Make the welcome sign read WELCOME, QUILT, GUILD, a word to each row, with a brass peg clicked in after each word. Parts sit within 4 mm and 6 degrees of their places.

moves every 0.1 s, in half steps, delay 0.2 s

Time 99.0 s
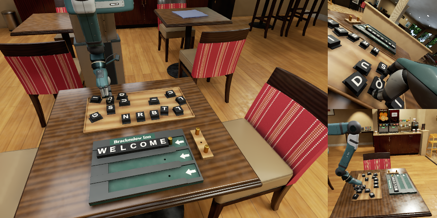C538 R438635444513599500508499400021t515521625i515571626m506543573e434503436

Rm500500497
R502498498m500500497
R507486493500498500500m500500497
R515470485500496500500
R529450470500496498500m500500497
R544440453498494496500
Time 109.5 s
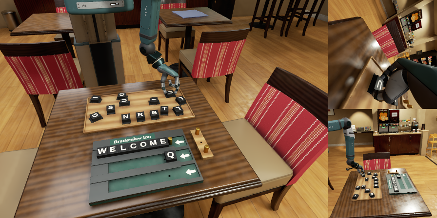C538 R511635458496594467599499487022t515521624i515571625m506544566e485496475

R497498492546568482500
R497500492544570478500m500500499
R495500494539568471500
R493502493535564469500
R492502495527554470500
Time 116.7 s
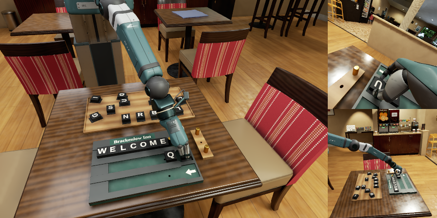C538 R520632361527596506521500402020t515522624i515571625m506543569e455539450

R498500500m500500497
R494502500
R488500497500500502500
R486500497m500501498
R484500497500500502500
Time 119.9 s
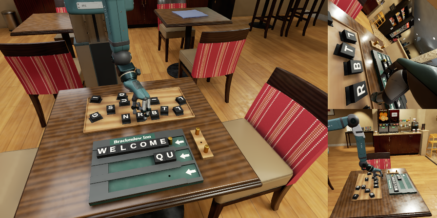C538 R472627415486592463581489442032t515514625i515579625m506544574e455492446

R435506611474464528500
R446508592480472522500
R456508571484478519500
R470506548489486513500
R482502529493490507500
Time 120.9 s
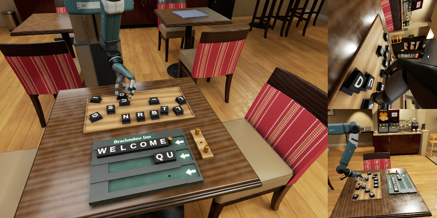C538 R456628441481577439595500470032t515514625i515579625m506544574e458505446

R500510500
R500520500
R500526500502500500500
R500524500
R500520502
R500516502t500506500i500494500
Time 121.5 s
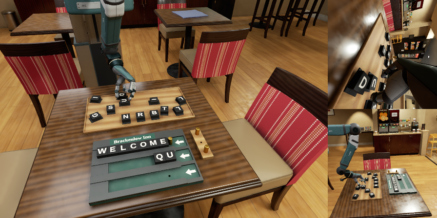C538 R456632440480577439595500469032t515514625i515579625m506544574e458509446

Rt500502500i500498500
R500504500t500506499i500494499m500500499
Rt500505500i500495500m500500501
hold
Rt500502500i500498500m500500501
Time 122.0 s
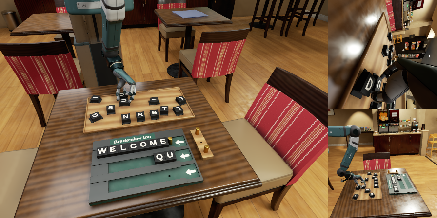C538 R456635441480577440595500470025t515519624i515574625m506544574e458512446

Rt500505499i501495499m500500497
hold
Rt500507499i501492499m500500497
R500500500502502498500m500500497
R502500496504504498500m500500497
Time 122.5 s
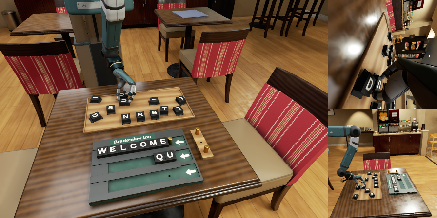C538 R456635441480577440595500470023t515520624i515573625m506544571e458512446

R507500491510508497500m500500497
R511498483519516492500
R518498475529524488500t501507499m500500497
R521498470538538481500
R521496466542550473500
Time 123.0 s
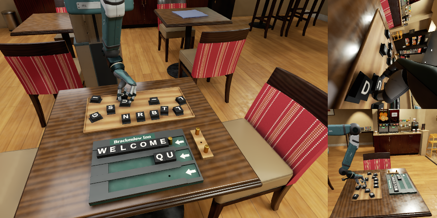C538 R459635437479587456590500456023t515520624i515572625m507544567e457505446

R521496464545562468500t501507499i500494499m500501498
R521496464541570461500
R515498469536576457500
R510500475530578452500
R503500482522576450500
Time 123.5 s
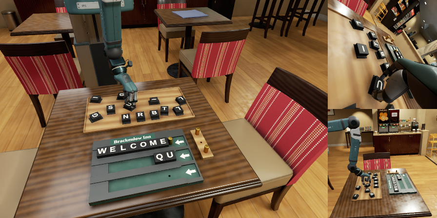C538 R464635431499600499549499413022t516521624i515571625m507545564e453495444

R499502490516572449500
R494502498508560452500
R494502501503546460500
R494504501500530474500
R496502500499516484500
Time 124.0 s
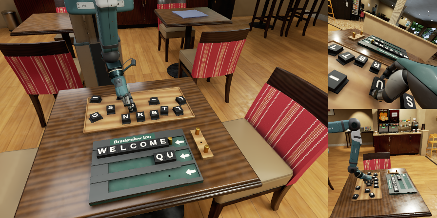C538 R465635429539592499497500400022t516521624i515571625m507545564e450501442

R498502502499508492500
hold
hold
R498500500
Rt500504499i501496499
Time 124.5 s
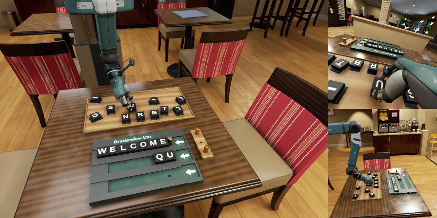C538 R465635429544590496492500400022t516521624i515571625m507545564e450503442

Rt500501500i500499500
R500498500t500499500i500501500
Rt500497500i500503500
R500496500t500495500i500505500
R500488500t500494500i500507500m500499504
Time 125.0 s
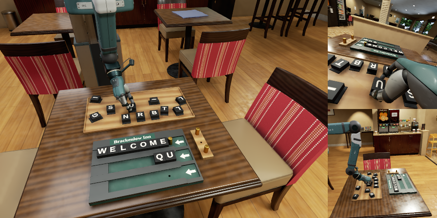C538 R465634429544590496492500400025t516519624i515574625m507545564e450503442

R498480500t500496500i500505500m500500506
R486472505500502502500m500500506
R467470513500504504500m500500506
R444476521500506506500
R425488528501510508500
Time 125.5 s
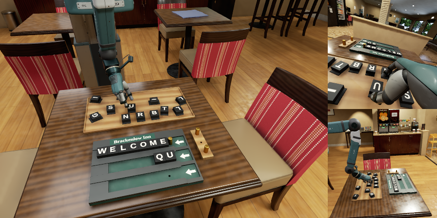C538 R462629430543590496491500400032t516514624i515579625m507544571e448498441

R409496535501514508500m500500501
R399498538501518510500
R394500539501520510500
R396500540503522510500
R407500536503522508500
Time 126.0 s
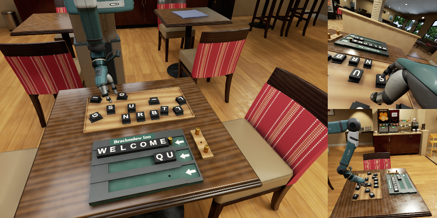C538 R438627439535593491478499402033t516514624i515580625m506544574e431500435

R421500530503520508500
R442500521501514506500
R463500511502510504500
R484500505
R494500501
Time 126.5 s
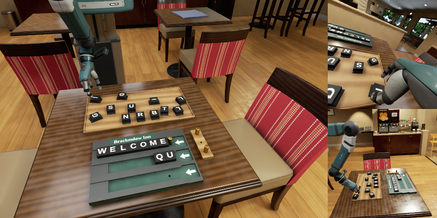C538 R421627446528595489464500407033t516514624i515580625m506544574e414503433

hold
hold
R500510500
R500522498t499501500i500499500
R500528500t500505500i501495500m500500499
R498526500t499503500i500497500m500500501
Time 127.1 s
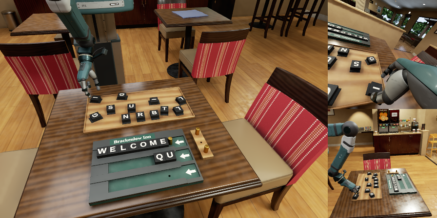C538 R420629446528595489463500407033t516514624i515580625m506544574e413505433

R498520500t500504500i500496500m499500500
R500514500t500504500i500496500m500500501
R500508500t500504500i500495500
R500504500t500504500i500495500
Rt500504500i500495500
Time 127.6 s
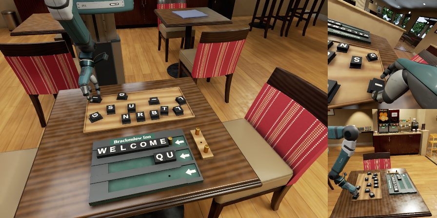C538 R420634446528595489463500407024t515520624i515574625m506544574e412510433

Rt500501500i500499500
Rt500504499i500496499m500500499
Rt500506499i500494499m500500497
Rt501507499i501493499
Rt500506499i501493499m500500497
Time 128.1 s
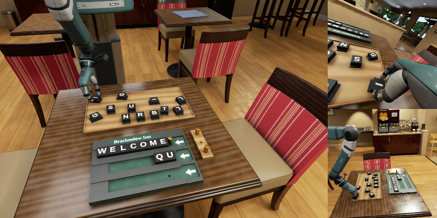C538 R420634446528595489463500407020t515522624i515571625m507544572e412510433

R500500500500498502500m500500497
R500502500502494504500t500506499m500500497
R502502496503488508500m500500497
R505500492505476516500
R507500491506464527500m500500497
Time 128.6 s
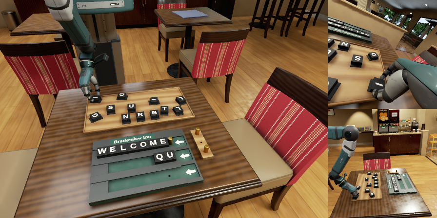C538 R420635445525596491467500406020t516522624i515570625m507544568e413509433

R509500491505448537500
R511500491503436542500
R513500491498430546500
R513502493492428548500
R512502495486430547500
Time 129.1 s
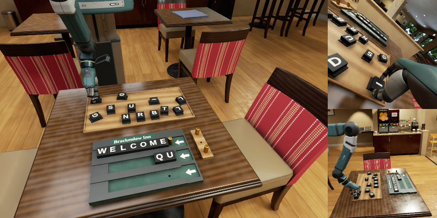C538 R421635443494600498514499401020t516522624i515570625m507544565e418503433

R510502499480436545500
R508504503477442540500
R506504504473450538500
R503504506473460532500
R501504506478470524500
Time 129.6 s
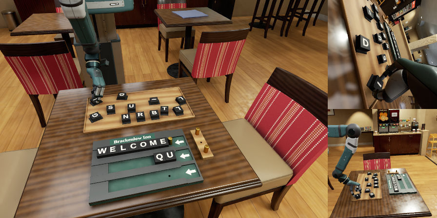C538 R422635442463586466568499426019t515522624i515570625m507544565e426510434

R502504504485482515500
R500502502489490509500
R500500502
R500500502498498502500
hold
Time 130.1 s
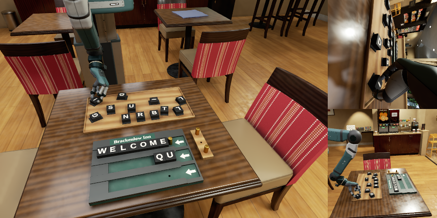C538 R422635442460578452576500435019t515522624i515570625m507544565e428518435

hold
Rt500505499i501495499m500501499
R500498500t500502500i500498500m500500499
Rt500499500i500501500m500499500
R500496500t500497500i500503500m500499501
R500488500502506494500t500495500i500505500
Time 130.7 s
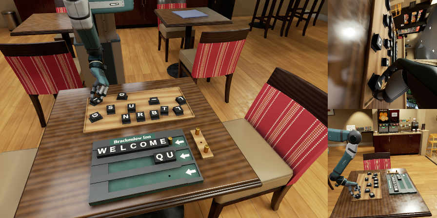C538 R422635442460578452577500436021t515521624i515571626m507544565e428518435

R498480500503512488500t500492500i500509500m500500504
R496472498504522478500t500495500i500507500m500500506
R494466498507534466500i500504500m500500506
R492472497510548453500m500500505
R490484497511558443500
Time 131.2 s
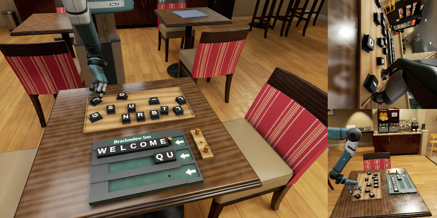C538 R422628443468587463561489422032t515515624i515579626m507543572e426512434

R488494499509566435500
R486496499508570430500
R484498501508572430500
R484500503506572430500
R486502505504570432500
